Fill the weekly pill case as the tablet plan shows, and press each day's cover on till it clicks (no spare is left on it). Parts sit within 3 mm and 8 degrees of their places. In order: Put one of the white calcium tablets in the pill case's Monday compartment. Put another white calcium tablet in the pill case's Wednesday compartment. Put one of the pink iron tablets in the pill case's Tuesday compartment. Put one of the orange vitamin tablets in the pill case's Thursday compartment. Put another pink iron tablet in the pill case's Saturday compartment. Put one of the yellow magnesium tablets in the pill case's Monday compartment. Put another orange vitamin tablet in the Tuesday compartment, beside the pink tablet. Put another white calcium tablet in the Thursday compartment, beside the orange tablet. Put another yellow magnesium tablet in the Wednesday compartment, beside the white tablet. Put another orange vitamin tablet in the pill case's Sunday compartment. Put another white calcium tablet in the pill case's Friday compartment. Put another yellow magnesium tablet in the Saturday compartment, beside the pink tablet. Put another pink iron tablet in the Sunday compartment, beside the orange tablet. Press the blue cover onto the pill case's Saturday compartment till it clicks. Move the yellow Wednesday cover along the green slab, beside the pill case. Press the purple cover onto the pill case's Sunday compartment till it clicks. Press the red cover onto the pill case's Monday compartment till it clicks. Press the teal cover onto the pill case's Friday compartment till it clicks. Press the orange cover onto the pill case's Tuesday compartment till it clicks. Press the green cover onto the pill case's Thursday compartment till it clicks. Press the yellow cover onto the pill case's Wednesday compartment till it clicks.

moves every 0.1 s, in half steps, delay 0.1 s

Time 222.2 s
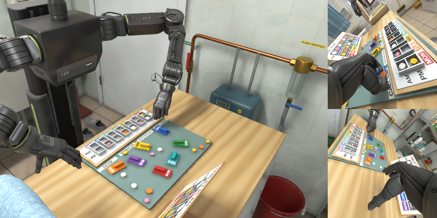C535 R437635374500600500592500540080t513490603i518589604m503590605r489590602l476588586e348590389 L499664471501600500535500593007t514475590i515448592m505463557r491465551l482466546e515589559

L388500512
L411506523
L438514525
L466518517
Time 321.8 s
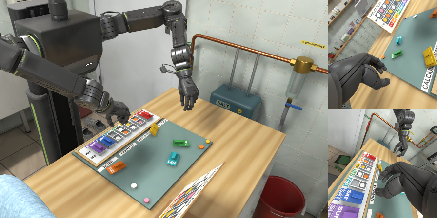C535 R464642429494599513579497561023t512521604i519557605m505558606r491534555l482533550e389560393 L528649468499600501451499587022t513478604i520443606m505443605r492466555l482467550e514582560

R432502372490516498500e375566463 L466522362499436497500
R434502373490516498500e379572474 L468522363499436497500
R433502375490518498500e384580482 L468522363498436499500
R433502375490518498500e392586490 L467522365498438499500
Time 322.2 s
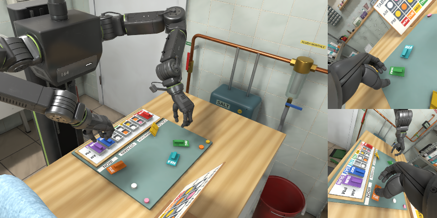C535 R454642408498600508584498554023t512521604i519557605m505558606r491534555l482533550e368571387 L523653446499600501424499565023t513479605i520443605m505443605r492466555l482467550e515583532

R431502374490518498500e402588498 L469524372499440497500e449526329
R433502375490516498500e417584504 L472528386499444497500e440530347
R436502380490516498500e432574508 L478532414499456497500
R440500390492514499500e447560509 L483532444499468497500
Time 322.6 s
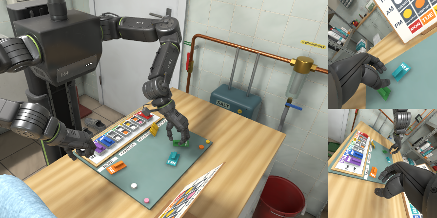C535 R444643387500600504589498546023t512521604i519557605m505558606r491534555l482533550e353585388 L519658426500600501408499539023t513479605i520443605m505443605r492466555l482467550e507588507

R451500412492512499500e467538508 L491522473
R463500436494510500500e478522506 L497512490498490499500
R478500463e490512503 L500502500498496499500
L499500502
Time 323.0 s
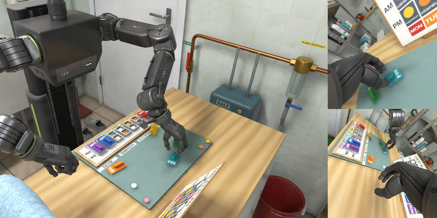C535 R437643375501600500592499540023t512521604i519557605m505558606r491534555l482533550e348591389 L518661422500600500405500531023t513479605i520443605m505443605r492466555l482467550e503591501

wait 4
R499498504
hold
hold
hold
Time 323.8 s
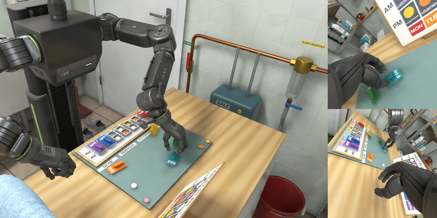C535 R437643374501600500592499540023t512521604i519557605m505558606r491534555l482533550e347591389 L518661422500600500405500531023t513479605i520443605m505443605r492466555l482467550e503591501

hold
R500498504 L500498504
R502498505 L502498505
hold
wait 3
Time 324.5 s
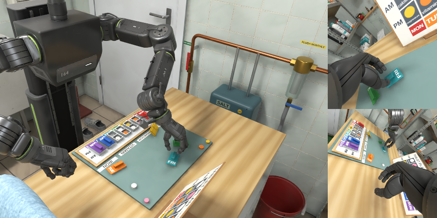C535 R437643374501600500592499540023t512521604i519557605m505558606r491534555l482533550e348591389 L518661422500600500405500531023t513479605i520443605m505443605r492466555l482467550e504591502

L502506505
L504516506
L505528504
L503536503
L501532503
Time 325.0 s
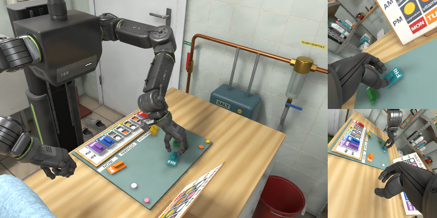C535 R437643374501600500592499540023t512521604i519557605m505558606r491534555l482533550e348591389 L519664423500600500405500531023t513479605i520443605m505443605r492466555l482467550e504593501

L499526504
L499516504
hold
hold
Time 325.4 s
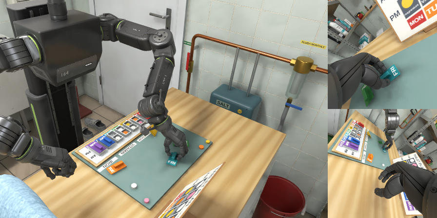C535 R437643374501600500592499540023t512521604i519557605m505558606r491534555l482533550e348591389 L519668423500600500405500531023t513479605i520443605m505443605r492466555l482467550e503595501

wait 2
Lt500494500i500504500m500505500
hold
L499498502500498500500t500494500i500505500m500505500
Lt500495500i500505500m500505500
